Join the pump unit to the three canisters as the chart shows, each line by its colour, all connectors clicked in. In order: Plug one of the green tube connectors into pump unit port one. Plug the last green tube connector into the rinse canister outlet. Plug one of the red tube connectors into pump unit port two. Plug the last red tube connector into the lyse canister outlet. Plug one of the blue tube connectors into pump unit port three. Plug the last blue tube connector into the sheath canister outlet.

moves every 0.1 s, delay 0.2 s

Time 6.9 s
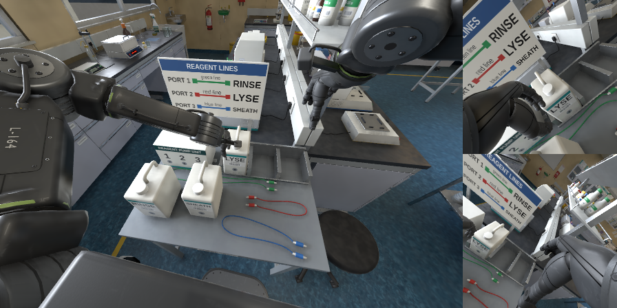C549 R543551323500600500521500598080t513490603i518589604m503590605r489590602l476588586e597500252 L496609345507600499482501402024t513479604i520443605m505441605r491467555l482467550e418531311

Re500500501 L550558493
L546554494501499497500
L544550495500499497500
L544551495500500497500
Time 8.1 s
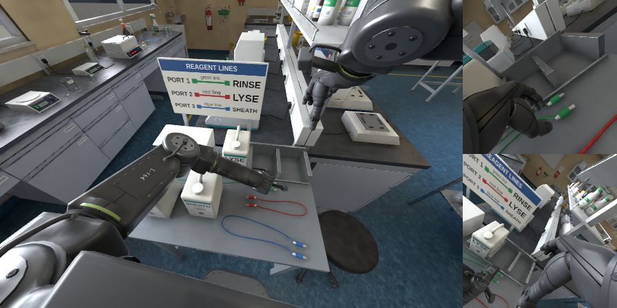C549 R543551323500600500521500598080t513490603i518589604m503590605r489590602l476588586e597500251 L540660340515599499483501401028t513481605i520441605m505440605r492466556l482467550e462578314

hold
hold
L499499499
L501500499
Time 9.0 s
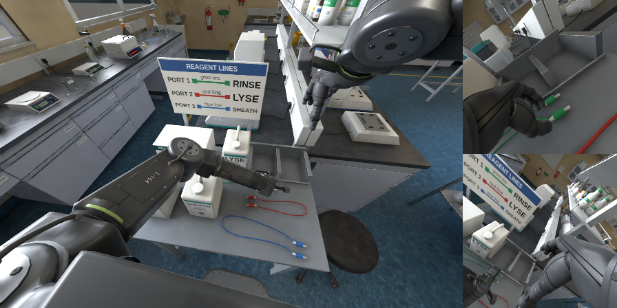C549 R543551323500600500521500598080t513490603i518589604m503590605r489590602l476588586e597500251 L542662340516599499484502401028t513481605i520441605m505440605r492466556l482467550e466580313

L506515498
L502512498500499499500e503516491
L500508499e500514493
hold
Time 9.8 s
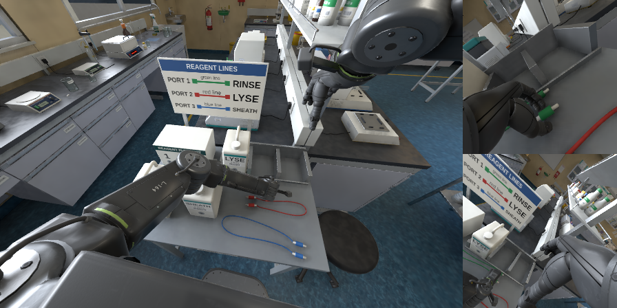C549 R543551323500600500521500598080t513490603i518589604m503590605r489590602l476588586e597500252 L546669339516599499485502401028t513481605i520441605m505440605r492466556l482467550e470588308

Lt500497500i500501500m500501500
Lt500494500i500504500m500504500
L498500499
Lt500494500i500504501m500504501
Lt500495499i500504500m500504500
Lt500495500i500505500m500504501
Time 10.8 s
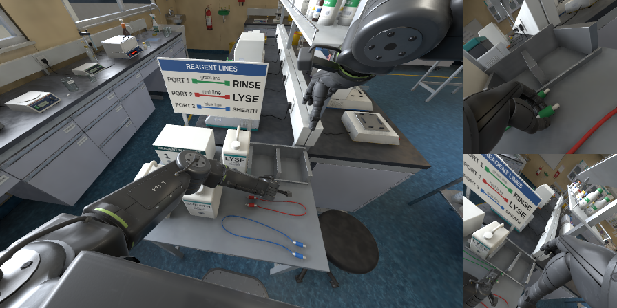C549 R543551323500600500521500598080t513490603i518589604m503590605r489590602l476588586e597500252 L545669339516599500485502401014t513473605i520448606m505447605r492466556l482467550e469588308

Lt502482494i499507497m499505498r500500497l500500498
Lt503474490i498511497m499508496
Lt502476491
Lt502479492i498513496m500509496r500500498l501500498
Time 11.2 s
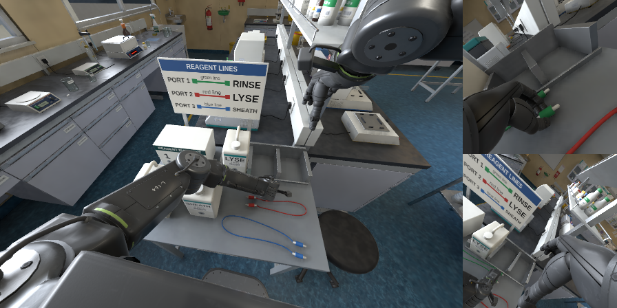C549 R543551323500600500521500598080t513490603i518589604m503590605r489590602l476588586e597500252 L545669339516599500485502401012t513473604i520449605m506449605r492466555l482467550e469588308

Lt502481492i498514495r500500498
Lr500500498l501500498
hold
Lt503480492r500500498l500500498
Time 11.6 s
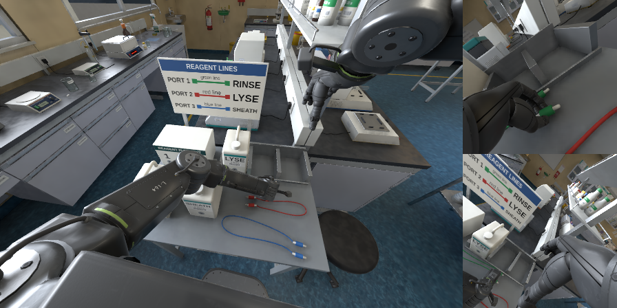C549 R543551323500600500521500598080t513490603i518589604m503590605r489590602l476588586e597500252 L545669339516599499485502401009t513470604i521448606m505449605r492467552l483467547e469588308

hold
hold
Lr500499498l500499498
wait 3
L498492499r500499499l500499499
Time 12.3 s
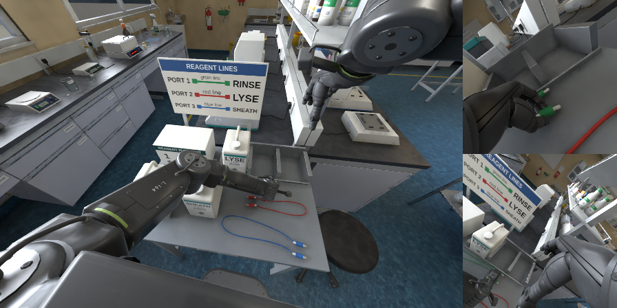C549 R543551323500600500521500598080t513490603i518589604m503590605r489590602l476588586e597500252 L545669339516599499485502401009t513470604i521449606m506449605r492466548l482466543e469588308

L495482499499499500500
L489469501497497499500t503483493i497512495m499507497
L481459501495495498500t503486495i497510496m499505498r499499499
L472450503493492496500t503484494i497511496m499507497e463469521
L463445504491489495500t504481493i497512496
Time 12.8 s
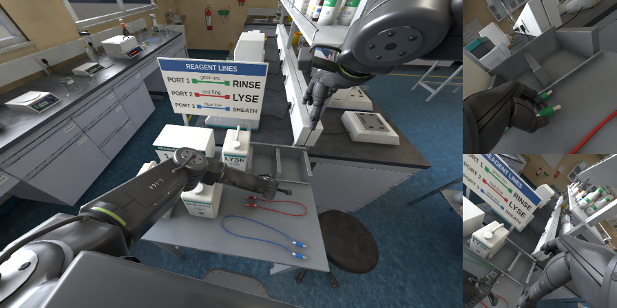C549 R543551323500600500521500598080t513490603i518589604m503590605r489590602l476588586e597500251 L544665339517599499486501401009t513471604i521449606m505449605r492465547l482465543e467586310

L457445505490486495500t504479491i497513495m500508496r500499500
L454448504489485494500
L455454504489486494500i497514494e449475506
L457460504490487495500e455476503
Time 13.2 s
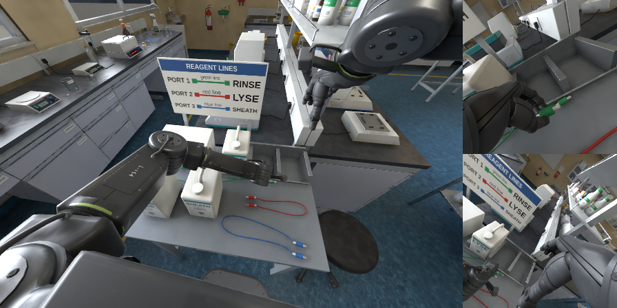C549 R543551323500600500521500598080t513490603i518589604m503590605r489590602l476588586e597500251 L534648341522597492497493400009t513471604i521449606m505449605r491464547l482465542e453576317

L459467504491488495500
L460472505491488496500
L459476506492488496500
L457480508492488497500
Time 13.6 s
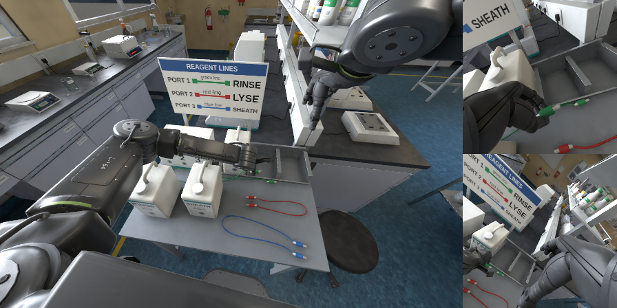C549 R543551323500600500521500598080t513490603i518589604m503590605r489590602l476588586e597500251 L521635342530594486512482402009t513470604i520449605m505449604r491464547l482465542e437568318

L457483509492488498500e464489491
L458487511492489499500e468488491
L460489513492490499500e472489491
L461491515493490500500t504483494i498512496m500506498e475491491
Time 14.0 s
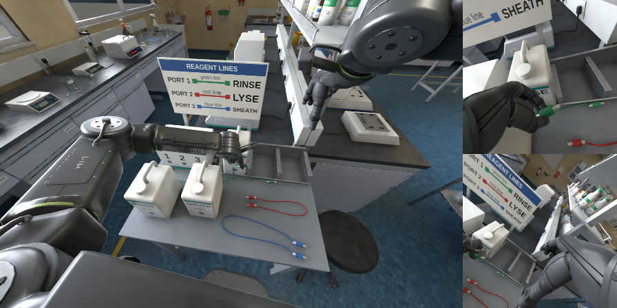C549 R543551323500600500521500598080t513490603i518589604m503590605r489590602l476588586e597500251 L507628345536592482524472407009t513470604i520449605m505449604r491464547l482465542e424565316

L462492515493491500500t503486495i498511496m500505498e478493491
L462494515494491500500e480494491
L461496514493490500500
L460497513494489500500
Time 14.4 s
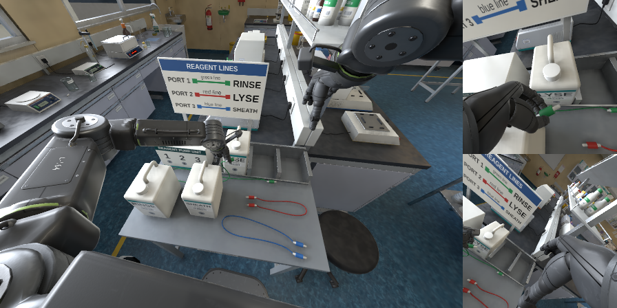C549 R543551323500600500521500598080t513490603i518589604m503590605r489590602l476588586e597500251 L495625350539590479534465413009t513471604i520449605m505449605r491464547l482465542e415561313

L458498510494488499500
L457500507494487499500
L458502504495487498500
L459504501495487498500
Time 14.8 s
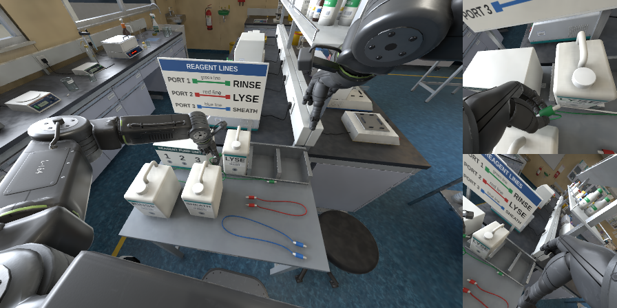C549 R543551323500600500521500598080t513490603i518589604m503590605r489590602l476588586e597500251 L482624354542588477544458420009t513471604i520449605m505449605r491464547l482465542e408560309

L460506500496487498500
L461507499496487498500
L463508499497488498500e484500486
L465509500497488499500e485498487
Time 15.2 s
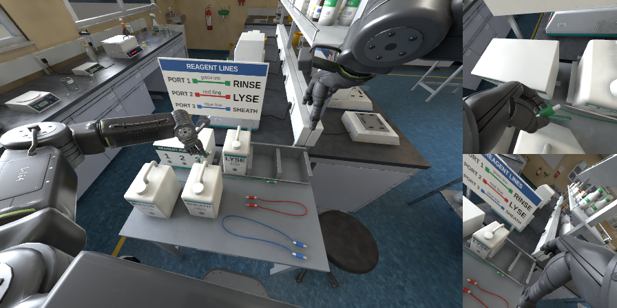C549 R543551323500600500521500598080t513490603i518589604m503590605r489590602l476588586e597500251 L469625356547585479554453430009t513471604i520449605m505449605r491464547l482465542e400561304

L467510500497489499500
L467511501497490500500
L465513503496490500500
L463515504496490501500
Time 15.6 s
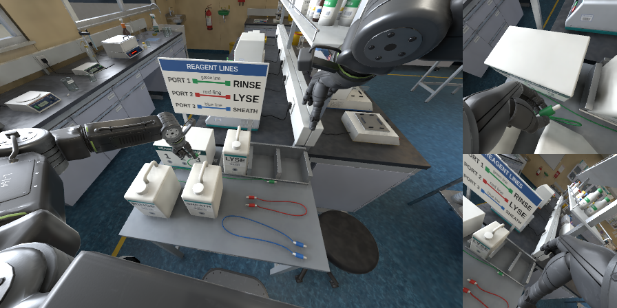C549 R543551323500600500521500598080t513490603i518589604m503590605r489590602l476588586e597500251 L457628356552584482562449440009t513471604i520449605m505449605r491464547l482465542e395560299

L462517506495490501500
L462518507495490501500
L463520507495489501500
L463520508495488501500
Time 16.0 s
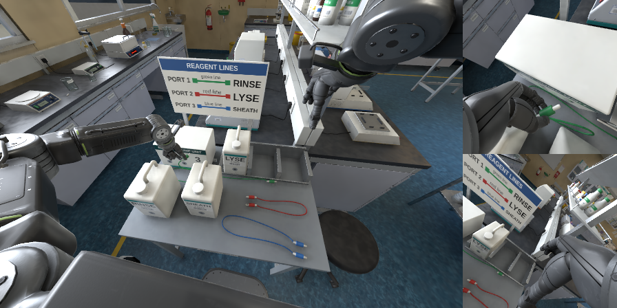C549 R543550323500600500521500598080t513490603i518589604m503590605r489590602l476588586e597500251 L445632358554583484568446450009t513471604i520449605m505449605r491464547l482465542e392561296

L464521507495486502500t503484494i497513495m500506498
L465521507496484501500t503485495i497512496m500505498
L467520505496482501500t503483493i497513495m500506497e504505502
L470519504496481501500t503481492i498514495m500507497
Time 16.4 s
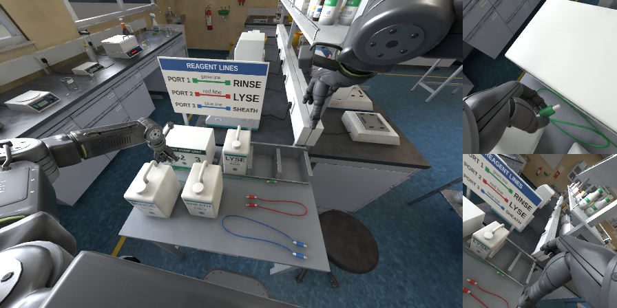C549 R543550323500600500521500598080t513490603i518589604m503590605r489590602l476588586e597500251 L433639361555582486574444463009t513471604i520449605m505449605r491464547l482465542e392563295

L475517502497481501500t503479492
L480515500498481501500i498515494
L485512499499482501500t503483494i498513495m500506498
L488510498499483500500t503486495i498512496m500504498
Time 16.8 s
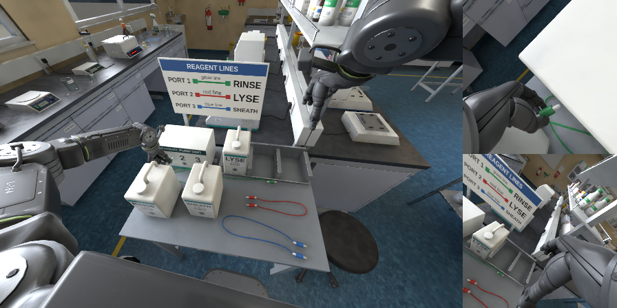C549 R543551323500600500521500598080t513490603i518589604m503590605r489590602l476588586e598500251 L423647363557582493580443482009t513471604i520449606m505450605r491464547l482465542e393566296

R501499498 L491508497499484500500
L493506497500486500500
L496504497500490500500t502486495
L498501498
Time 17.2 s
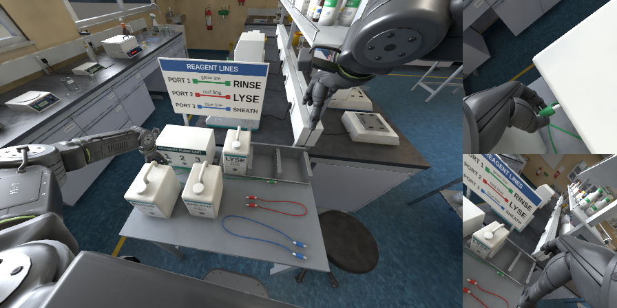C549 R543551323500600500521500598080t513490603i518589604m503590605r489590602l476588586e598500252 L418651364557582504582443499009t513471604i520449606m505449605r491464547l482465542e393568295

hold
hold
hold
hold
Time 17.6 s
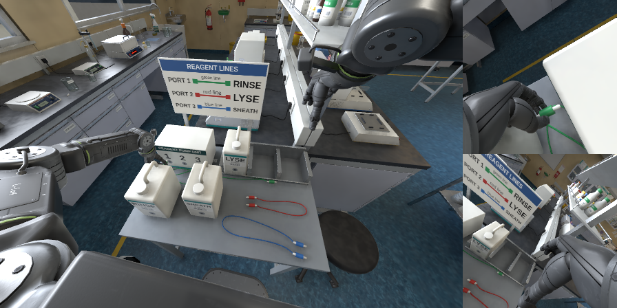C549 R543551323500600500521500598080t513490603i518589604m503590605r489590602l476588586e598500251 L416652364557582509582443506010t513471604i520449606m505449605r491464547l482465542e393568295

hold
L502498498
hold
L501498497
L501498498
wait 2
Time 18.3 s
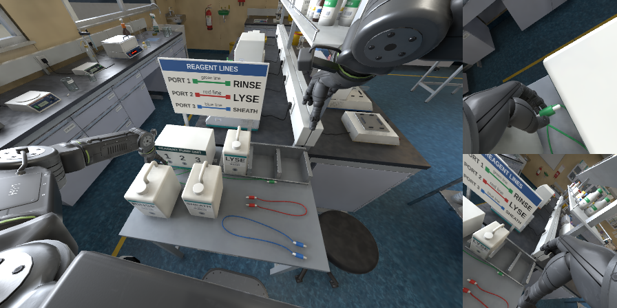C549 R543551323500600500521500598080t513490603i518589604m503590605r489590602l476588586e598500251 L417651363557582509582443506010t513471604i520449606m505449604r491464547l482465542e393568295

L501502500
L501506501501502500500
L501511502
L501514502501503500500
L501515501
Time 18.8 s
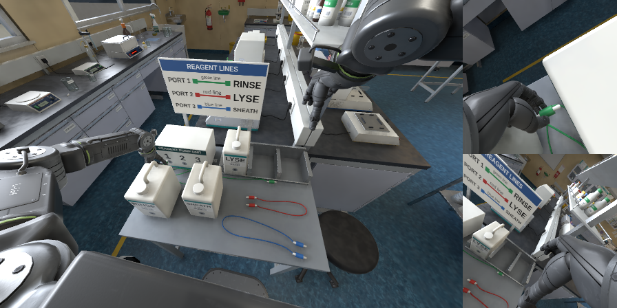C549 R543551323500600500521500598080t513490603i518589604m503590605r489590602l476588586e598500251 L417652364557582508582443505010t513471604i520449606m505449604r491464547l482465542e393568295

L501513501501502500500
L500509501
L501506501
L501503502
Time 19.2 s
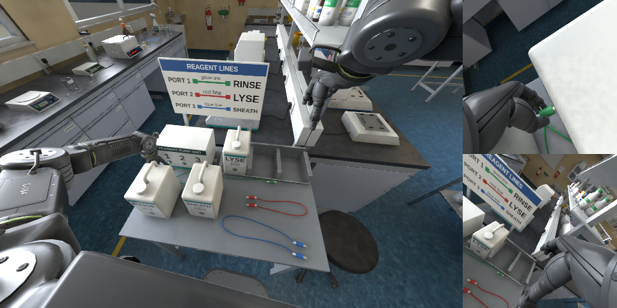C549 R543551323500600500521500598080t513490603i518589604m503590605r489590602l476588586e598500251 L417657364557582507582443503010t513471604i520449606m505449604r491464547l482465542e395571296

L502500503
L501499504
L501499504
L502499504
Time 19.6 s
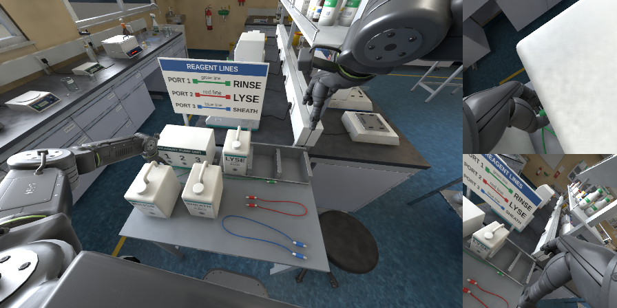C549 R543551323500600500521500598080t513490603i518589604m503590605r489590602l476588586e598500251 L417659365557582507582443502010t513471604i520449606m505449604r491464547l482465542e396572297

L502499503
hold
L501498501
Lt502484494i498513495
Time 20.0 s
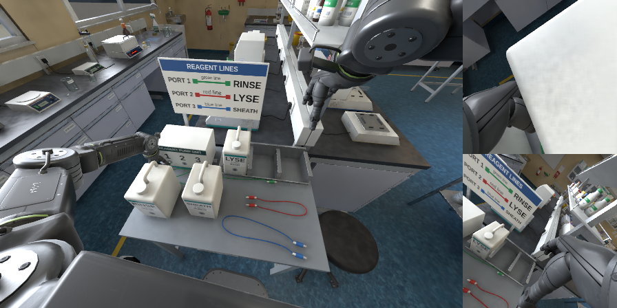C549 R543551323500600500521500598080t513490603i518589604m503590605r489590602l476588586e598500251 L417659367557582507582443502010t513471604i520449606m505449604r491464547l482465542e398573298

Lt502482493i498514494m500506498
Lt503480492i498515494m500507498
hold
L502498501t505472486i497520491m500511495
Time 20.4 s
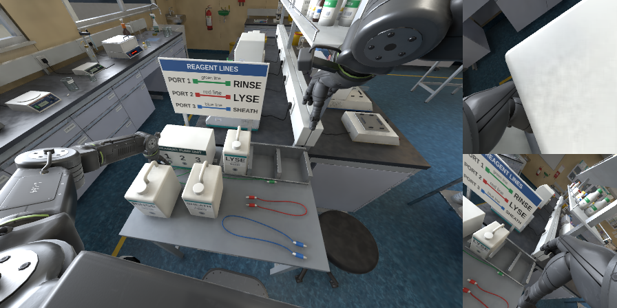C549 R543551323500600500521500598080t513490603i518589604m503590605r489590602l476588586e598500252 L417659367557582507582443502009t512471604i520449606m505449605r491464547l482465542e398573299

L504498502t505469484i496521490m500512494
L504497505m499513494
L505497507t505469483i501520491
L505497509i498521490m499512494
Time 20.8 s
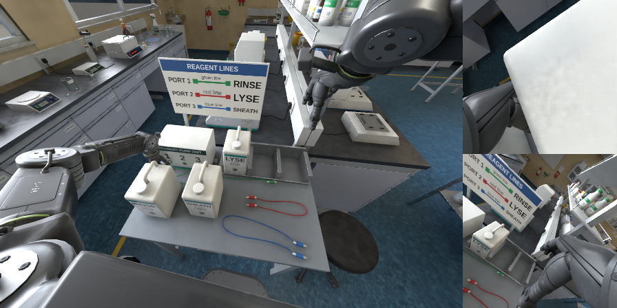C549 R543551323500600500521500598080t513490603i518589604m503590605r489590602l476588586e598500252 L417659368557582507582443502009t512471604i515449605m505450605r491464547l482465542e398573299

L506497509t505467482i496519492m500515492
L507496509
L508496509
L507497508
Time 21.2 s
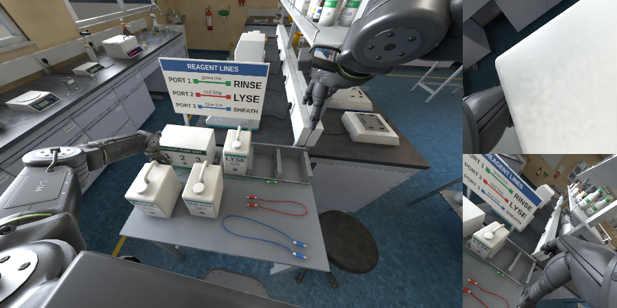C549 R543551323500600500521500598080t513490603i518589604m503590605r489590602l476588586e598500252 L418659370557582507582443503008t511469604i521449606m503449605r491464547l482465542e401574301

L507497508
hold
hold
hold
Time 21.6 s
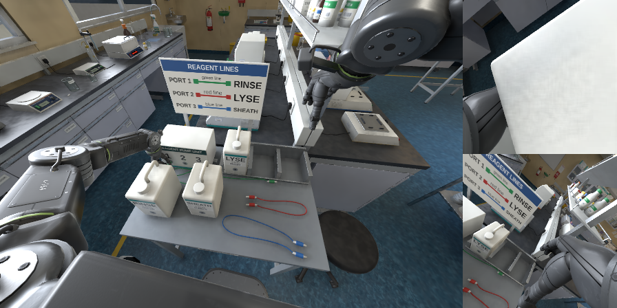C549 R544551324500600500521500598080t513490603i518589604m503590605r489590602l476588586e598500253 L419658371557582507582443503008t509467603i514446606m500448605r491464547l482465542e402574303

hold
L506498508
hold
L506498509
